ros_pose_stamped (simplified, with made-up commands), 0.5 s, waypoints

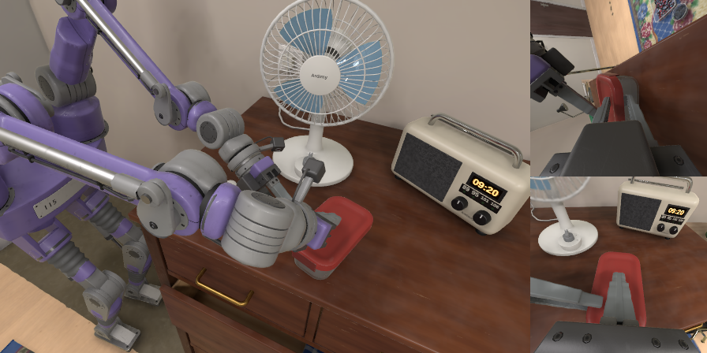R 747 -76 950, 34 74 -59, 91 -42 0, 0. L 690 -89 923, 77 -36 -53, -48 21 -85, 30. Camera 747 -485 1375, -23 73 -64, 95 31 2
right_pose: {position: {x: 0.7472, y: -0.0759, z: 0.9503}, orientation: {x: -0.752, y: -0.477, z: -0.383, w: 0.246}}
right_gripper: {position: 0.0000}
left_pose: {position: {x: 0.6896, y: -0.0894, z: 0.9226}, orientation: {x: -0.475, y: 0.735, z: -0.410, w: 0.259}}
left_gripper: {position: 0.0302}

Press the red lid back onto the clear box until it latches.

right_pose: {position: {x: 0.7484, y: -0.0756, z: 0.9430}, orientation: {x: -0.750, y: -0.478, z: -0.384, w: 0.247}}
right_gripper: {position: 0.0005}
left_pose: {position: {x: 0.6902, y: -0.0889, z: 0.9224}, orientation: {x: -0.475, y: 0.734, z: -0.410, w: 0.259}}
